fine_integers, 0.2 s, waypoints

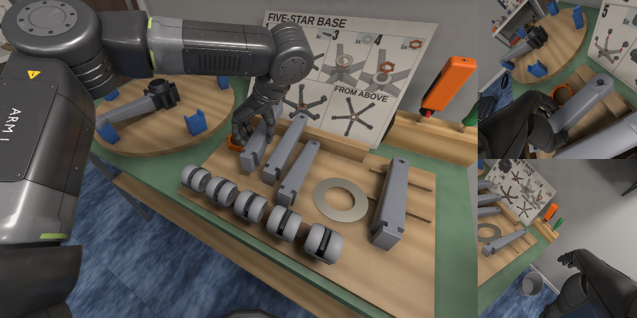R 328 -361 255, 0 0 -100, 100 0 0, 96, tips 15 -12 123, 21 106 124, 4 106 125, -13 107 122, -28 104 102. L 529 144 80, -5 -23 -97, -18 -96 24, 32, tips 16 -23 124, 21 -70 125, 4 -70 125, -13 -70 122, -27 -67 109. Base. Head 22 39. Camera 161 30 432, 60 29 -74, 36 -93 -7
32832,-36064,25484,22210,22184,58,9600,1494,-1205,12306,2112,10567,12423,394,10634,12532,-1255,10670,12162,-2815,10437,10222,52908,14397,7960,28919,-2637,-365,3226,1649,-2286,12427,2125,-6999,12540,419,-7024,12504,-1273,-6960,12182,-2737,-6691,10946,0,0,0,3799,6757

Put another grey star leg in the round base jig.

32747,-36110,25459,22205,22176,41,9600,1492,-1200,12307,2112,10562,12425,393,10631,12533,-1256,10666,12164,-2816,10434,10224,52136,16106,12779,28844,-3519,-485,1726,1722,-5054,11568,2025,-5399,12140,380,-6238,12324,-1245,-6589,12092,-2737,-6491,10946,-20,18,0,3792,6754
